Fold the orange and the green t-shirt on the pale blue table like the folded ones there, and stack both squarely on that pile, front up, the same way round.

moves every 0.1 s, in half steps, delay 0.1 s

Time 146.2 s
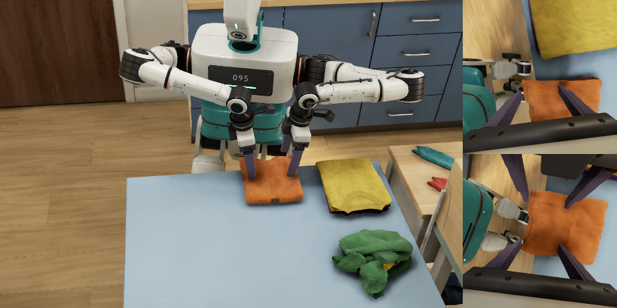C541 R524799577515599509512507401096e442719589 L553799581489599505511506401096e635732589

R500454500 L500456500
R500454500 L500454498
R500458498 L500458500
R500476500 L498474500
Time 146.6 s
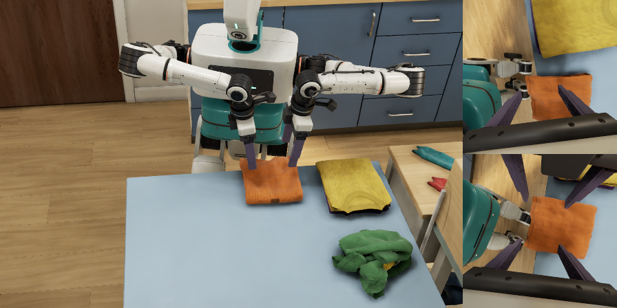C541 R524789577515599509512507401096e442715591 L553789581488599505511506401096e635729590

R500492500
hold
hold
hold
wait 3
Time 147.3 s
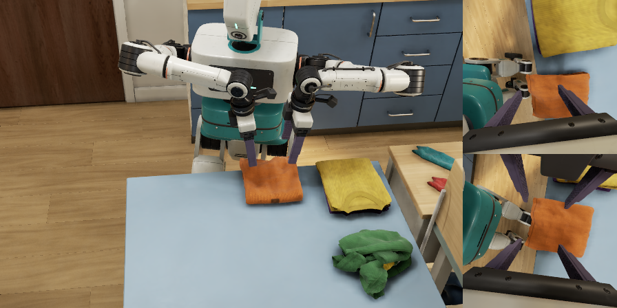C541 R524787577515599509512507401096e442714591 L553787581489599505511507401096e634728590

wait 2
B495500505
B483500518
B468499534
R503498505 L503498505 B455498547
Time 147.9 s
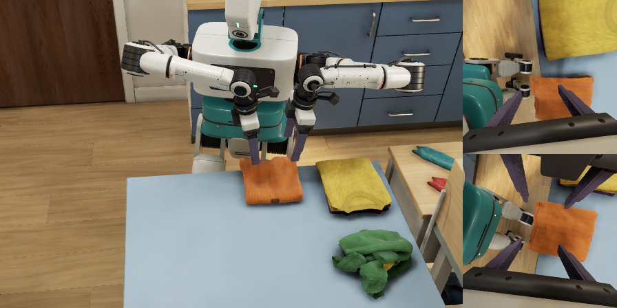C541 R527787582515598510516507402096e444714593 L557787586489599505515507401096e636728596

B447497554
B446497555
B451498551
B461499541
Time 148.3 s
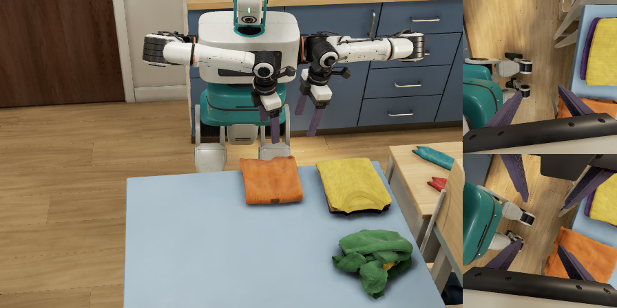C541 R542787607513599512532507405096e457714603 L570787616488599503531507405096e646728636

B476499526
B491499510
hold
hold
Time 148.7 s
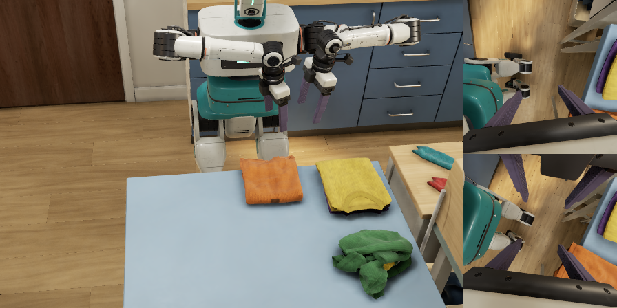C541 R546787618512599512538507408096e463714610 L573787629488599502537506407096e649728660

R500500500 L500500500
hold
hold
R500498500
R500492500e500492500 L500492500e500492500
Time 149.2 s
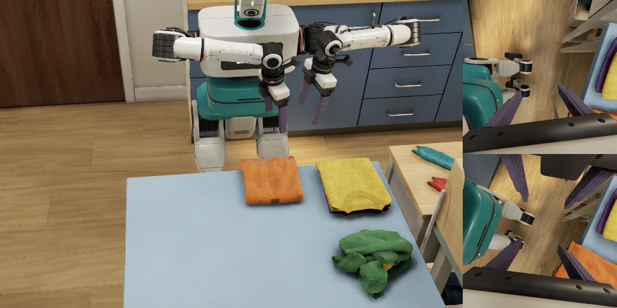C541 R546787617512599512538507408096e463714609 L573787628488599502537507407096e649728658

R500480500e500478500 L500478500e500478500
R500466500e500466500 L500466500e500466500
R500456500e500460500 L500456500e500460500
R500448500e500456502 L500448500e498456500
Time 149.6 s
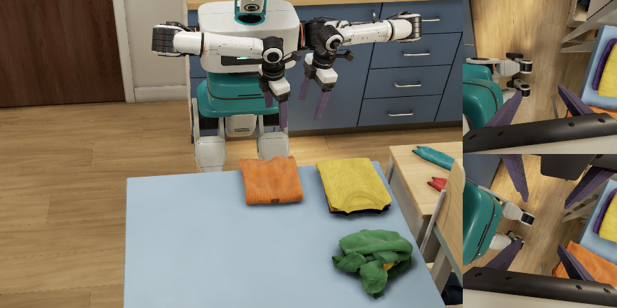C541 R546781617512599512538507408096e463710609 L573781628488599502537507407096e649724658

R500452500e500456502 L500452500e500456500
R500460500e500458500 L500460500e500458500
R500460500e500458500 L500460500e500458500
R500458502e500458500 L500458500e500458500
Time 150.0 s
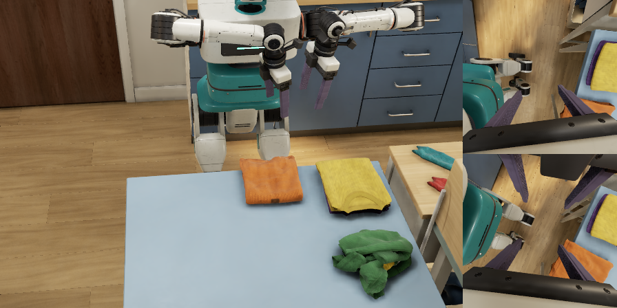C541 R546771617512599512538507408096e463700610 L573771628488599502537507407096e649714659

R500460502e500458500 L500460500e500460500
R500460500e500460500 L500460500e500460500
R500462498e500462500 L500462500e500460500
R500462500e500462500 L500462500e500462500
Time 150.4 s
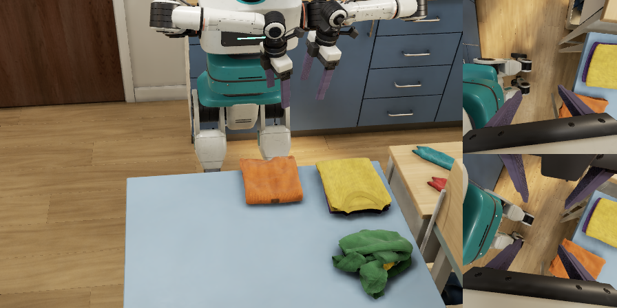C541 R546761617512599512538507408096e463691610 L573762628488599502537507407096e649705658

R500464500e500462500 L500464500e500462500
R500464500e500462500 L500464500e500462500
R500470500e500464498 L500470500e502464500
R500482500e501474496 L500482500e502474500
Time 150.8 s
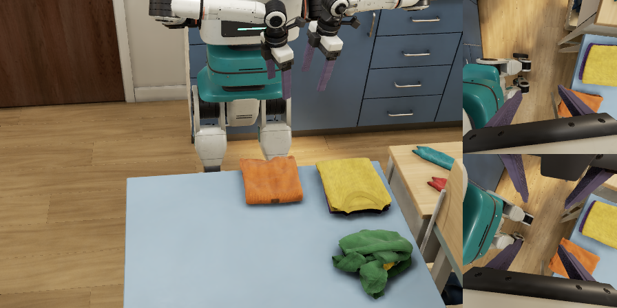C541 R546753617512599512538507408096e463682610 L573753628488599502537507407096e649696659

R500494500
L500498500
hold
hold
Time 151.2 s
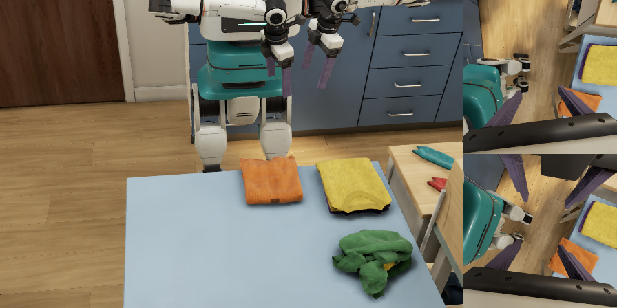C541 R546752617512599512538507408096e463679609 L573752628488599502537507407096e649693658

hold
L498522465490504500500
L496544429482510498500
L496552419480512497500
